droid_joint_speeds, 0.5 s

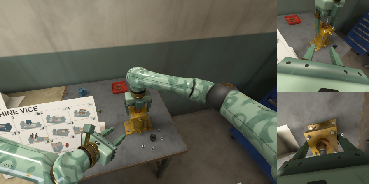R joints 71 23 -77 88 106 -114 -80, 482 -96 142, 0 0 -100, 0 -100 0, 92. L joints 86 33 -128 135 3 -71 -59, 368 16 173, 62 -62 -48, -71 -71 0, 48. Torso joints 399. Base. Head -13 44. Camera 126 -18 620, 71 -16 -69, -22 -98 0

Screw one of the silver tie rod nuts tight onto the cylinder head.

[0.10, 0.02, -0.01, 0.05, 0.13, -0.06, 0.11, 0.06, 0.00, 0.00, 0.00, 0.00, 0.00, 0.00, 0.00, 0.56, 0.000, 0.000, 0.000, 0.000, 0.00, 0.00]
